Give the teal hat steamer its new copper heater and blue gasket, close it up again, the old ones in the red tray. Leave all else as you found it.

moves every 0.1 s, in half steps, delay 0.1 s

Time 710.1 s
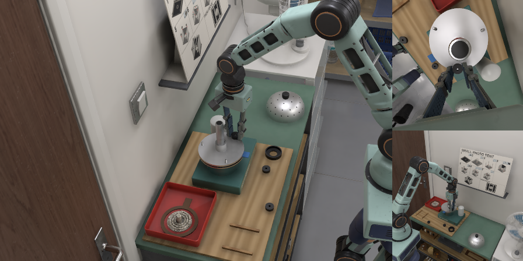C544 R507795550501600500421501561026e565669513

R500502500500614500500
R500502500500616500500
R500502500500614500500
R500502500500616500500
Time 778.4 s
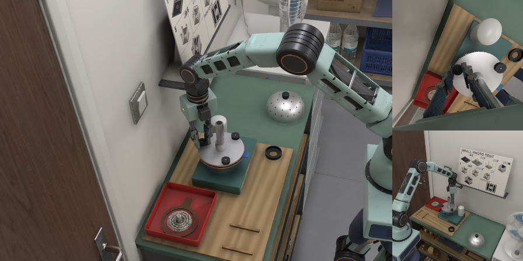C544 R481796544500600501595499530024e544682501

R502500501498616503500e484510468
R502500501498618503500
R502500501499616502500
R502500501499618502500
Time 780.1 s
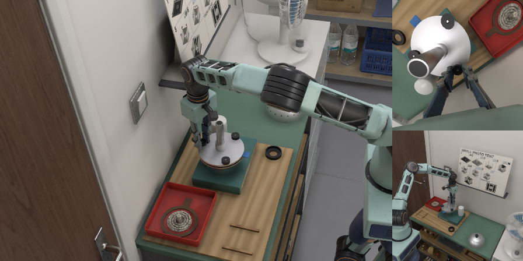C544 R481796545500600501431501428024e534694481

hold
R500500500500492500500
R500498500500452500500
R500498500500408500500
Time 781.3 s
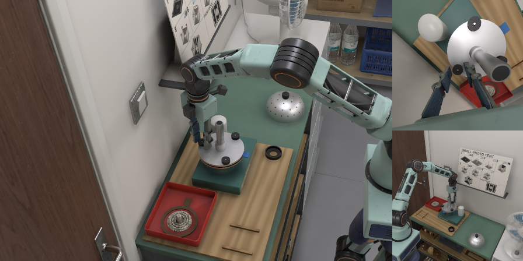C544 R481796545499600501578501437036e540685493

R500500503501386498500
R500500500500386500500e513490525
R501500498500386500500
R500500500503386500500
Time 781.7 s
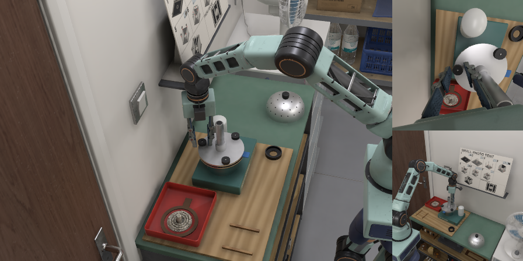C544 R481796545500600501598500518036e543683499

R500500500503386500500
R500500500501388498500
R500500500501388498500
R500500500500388500500
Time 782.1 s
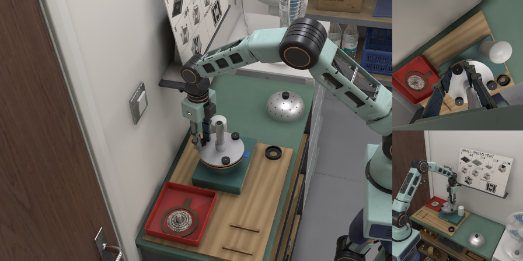C544 R481796544500600501550499587036e546681505

R500500500500386500500
R500500500503386500500
R500500500503388500500
R500500500501388498500
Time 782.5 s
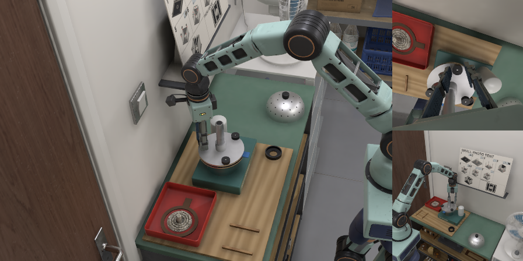C544 R481796544499600501466499594036e550680512

R500500503501386498500
R500500500500386500500
R501500498500388500500
R500500500503386500500
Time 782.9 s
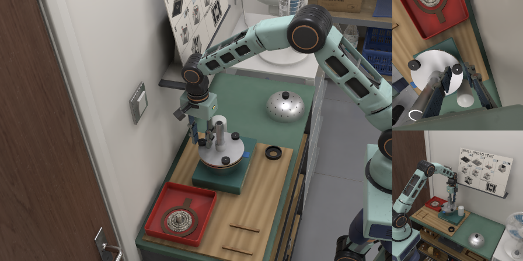C544 R481796544499600501407499536036e553681518

R500500500503388500500
R501500498501386498500
R502502501501388498500
R499500502500390500500
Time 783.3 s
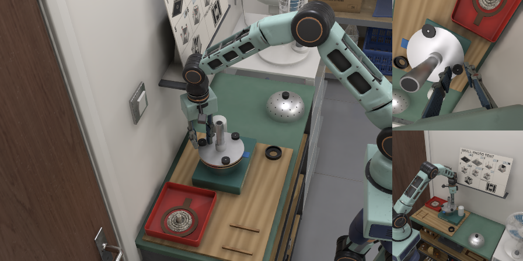C544 R481796544499600501407500462036e556682525

R498500499500410500500
R500500500501436498464
R500500500500466500500
R500500500
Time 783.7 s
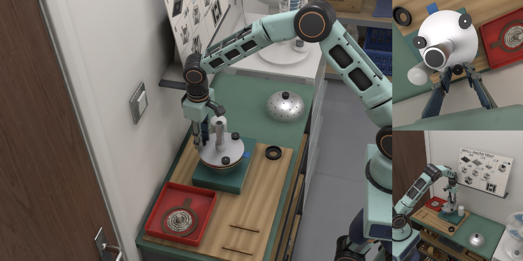C544 R481796544499600500457500410036e557684530

R502500501500500500500
hold
hold
R502500501500508500500
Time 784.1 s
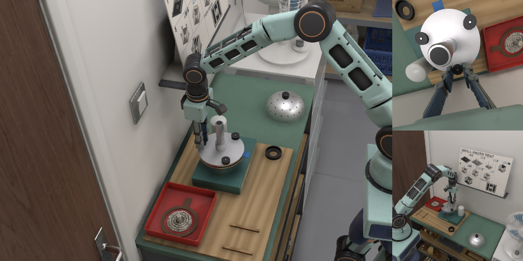C544 R481796544499600500466500406026e558684531

R500500500500550500500
R500500500500594500500e487488467
R500500500499614502500
R500500500499618502500
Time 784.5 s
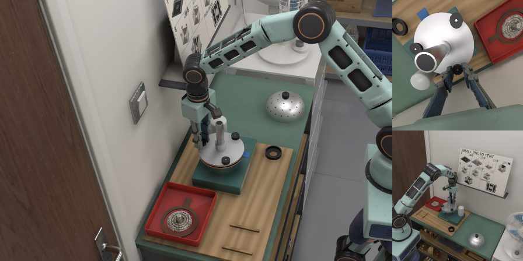C544 R481796544499600501435500424025e556683528

R500500500499618502500
R500500500499618502500
R500500500498618503500
R500500500498616503500
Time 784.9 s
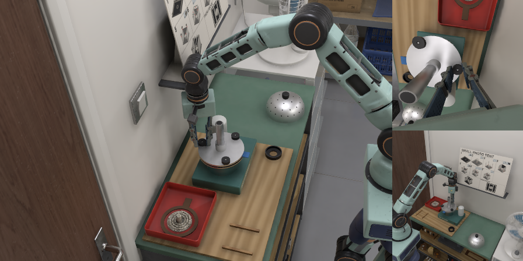C544 R481796544500600501400500504025e553681520

R500500500499616502500
R500500500499618502500
R500500500499616502500
R500500500499618502500
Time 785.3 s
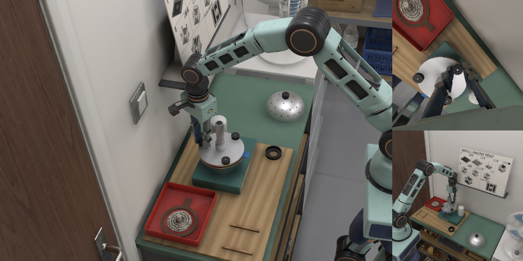C544 R481796544500600501440499580025e551680514

R500500500499618502500
R500500500499618502500e484504462
R500500500497616500500
R500500500497618500500
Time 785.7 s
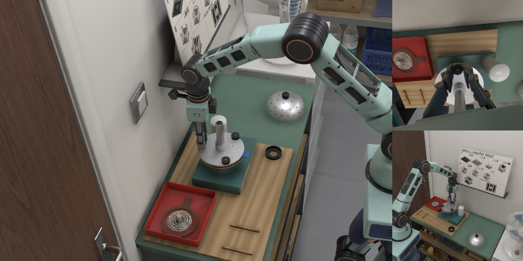C544 R481796544499600501524499597025e548681507

R500500500497616500500
R500500500498618503500
R500500500498618503500
R502500501498618503500
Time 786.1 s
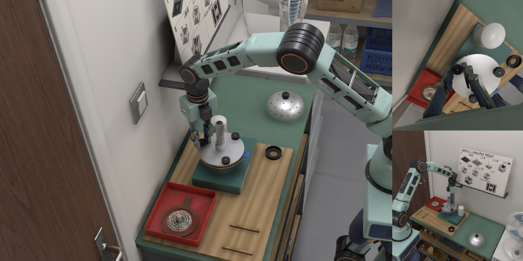C544 R481796544500600501591499541025e544682500

R502500501499618502500
R502500501499618502500
R502500501499616502500
R502500501499618502500
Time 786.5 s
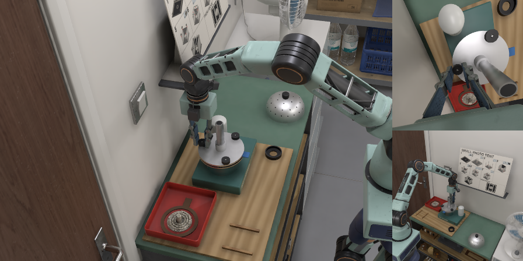C544 R481796544500600501589500455025e541685494

R502500501499620502500
R502500501499618502500
R502500501497618500500e482524468
R502500501497618500500
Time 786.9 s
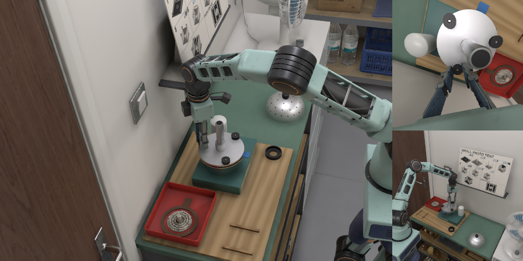C544 R481796545499600501521501402025e538688488

R500500500498618499500
R500500500497610500500
R500500500497566500500
R500500500497522500500
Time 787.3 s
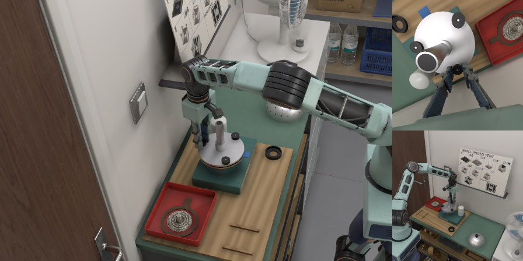C544 R481796545499600501438500421025e534693481

hold
hold
R500500500500500500510
hold
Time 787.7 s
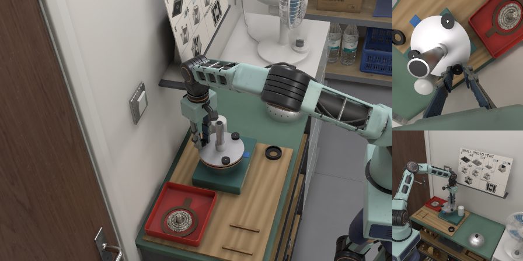C544 R481796545499600501431500428025e534694481

hold
hold
R500498500499474502500
R501498498500428500500
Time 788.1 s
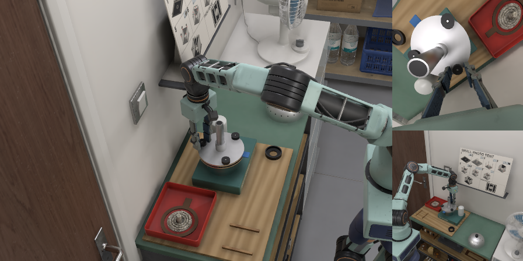C544 R481796545499600501431500428036e534694481

R502498501501398498500
R499500502503388500500
R500500500502384501500
R501500498501386498500
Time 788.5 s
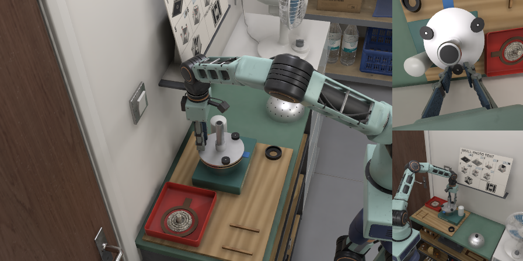C544 R481796545499600501491501400036e537690486

R500498500501386498500
R497500500502386501500e512486524
R502500501502386501500
R501500498503388500500
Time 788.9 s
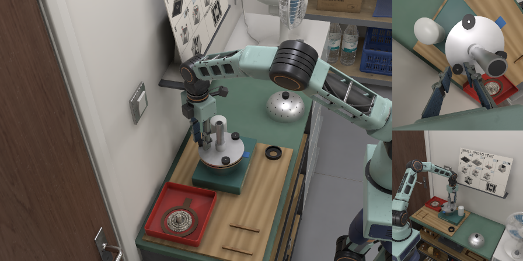C544 R481796544500600501562501422036e540686491

R500500500501386498500
R500500500501386498500
R499498502500388500500
R500500500501388498500
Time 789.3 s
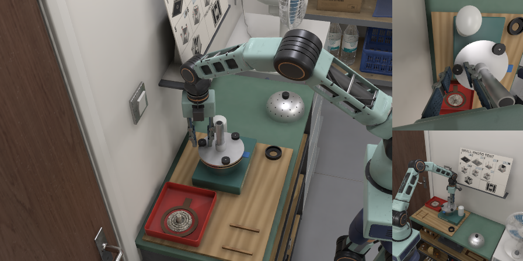C544 R481796545500600501600500508036e543683498

R500500500503386500500
R500500500502388501500
R502500501500388500500
R500500500501386498500
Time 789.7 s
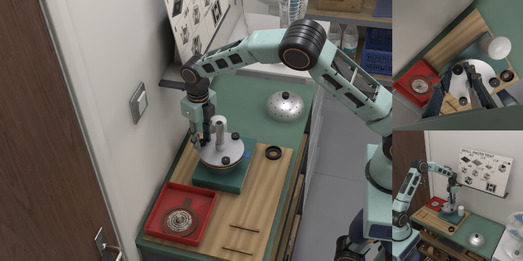C544 R481796544499600501559500581036e546681504

R500500500503388500500
R500500500503386500500
R500500500501388498500
R500500500501388498500
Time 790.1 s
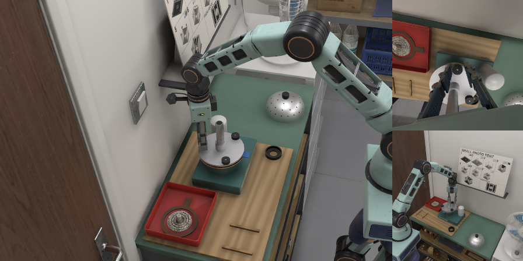C544 R481796544499600501477499597036e549680511

R500500500501386498500
R500500500500384500500
R500500500500388500500
R500500500503386500500
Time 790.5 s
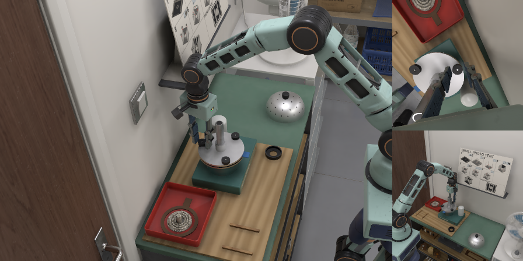C544 R481796544499600501411499546036e552681518

R501500498503388500500
R501500498501388498500
R500502500501388498500
R499502502500386500500e510508526
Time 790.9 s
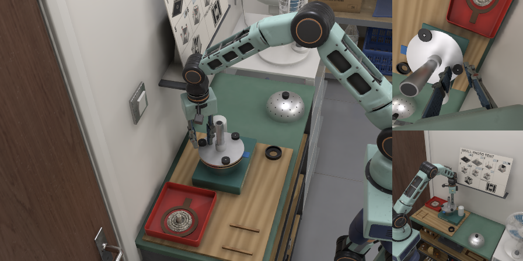C544 R481796544499600501407500463036e555682524

R500500500500400500500
R500498500500422500500
R500500500500452500464
R500502500500478500500
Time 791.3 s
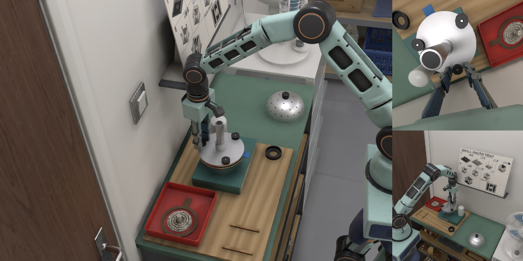C544 R481796544499600500457500410036e557683529

hold
hold
hold
hold
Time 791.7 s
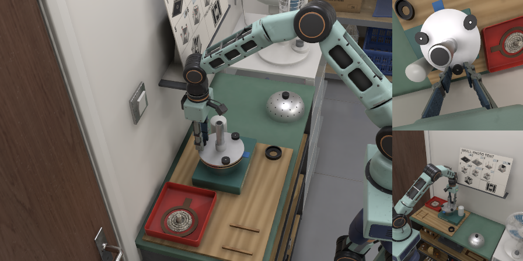C544 R481796544499600500466500406032e557684530

hold
hold
R500498500500528500500
R500498500500574500500
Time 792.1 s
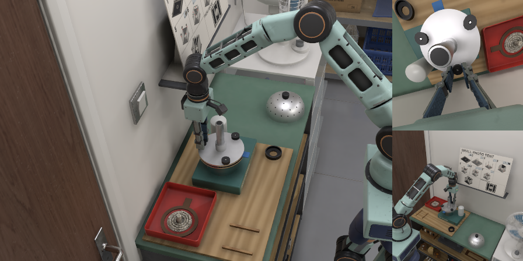C544 R481796544499600500466500406024e557684530

R500500500500606500500
R500500500499618502500
R500498500499618502500
R500498500497616500500
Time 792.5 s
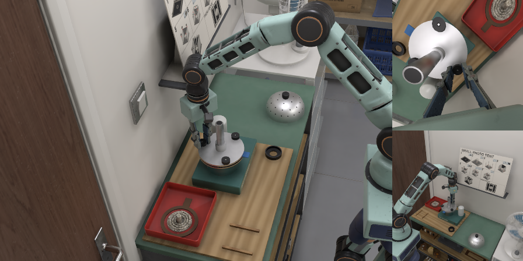C544 R481796544499600501413500451024e555682524

R500498500496616502500
R500498500498618503500
R500498500499618502500
R502498501499616502500
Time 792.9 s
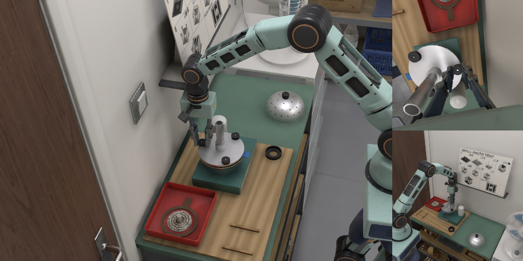C544 R481796544500600500403500526024e552681518

R502498501499618502500
R502498501499618502500
R502498501499618502500
R500498500499618502500
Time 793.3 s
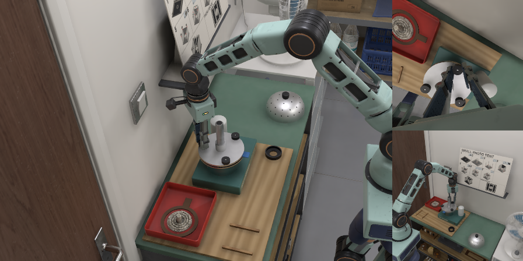C544 R481796544499600500470500595024e549681512

R500498500500618500500
R500498500497616500500
R500498500497618500500
R500498500497616500500e483508467
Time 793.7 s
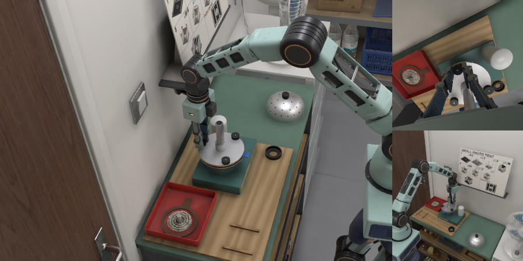C544 R481796544499600501556499583024e546681505

R500498500497618500500
R500498500496616502500
R500498500498618503500
R500498500499618502500
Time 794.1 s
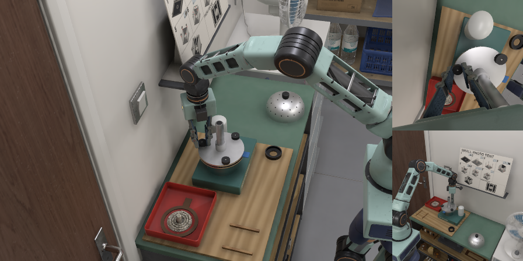C544 R481796544500600501598500521024e543683498

R500498500499618502500
R500498500498618503500
R500498500499618502500
R500498500499616502500
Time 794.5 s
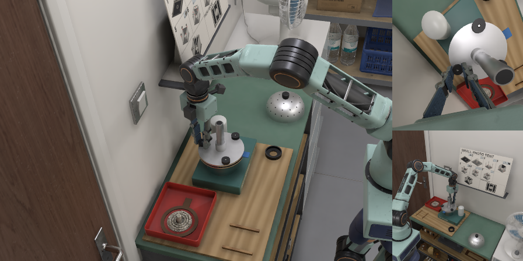C544 R481796545500600500569500428024e539686492

R500498500499618502500e486520466
R500498500499618502500
R500498500499618502500
R500498500497618500500
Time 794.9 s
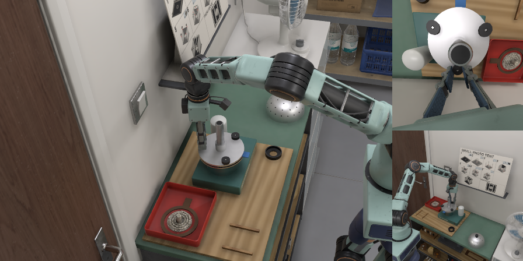C544 R481796545499600501487500401024e536691485

R500498500497590500500
R500498500497542500500
hold
R500498500499502502500
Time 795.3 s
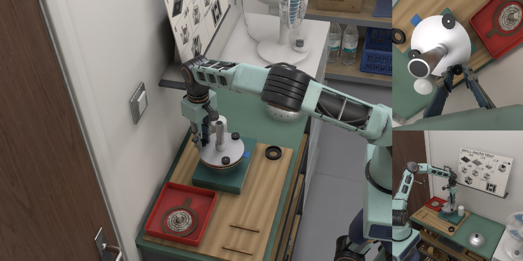C544 R481796545499600501431501427024e534694481

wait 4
R500496500
hold
hold
R499496502497500500512
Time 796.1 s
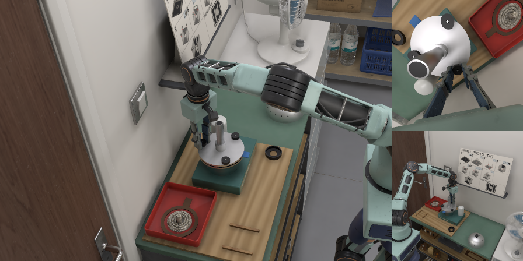C544 R481796545499600501430501428024e534694481

hold
hold
hold
R503502500500474500500
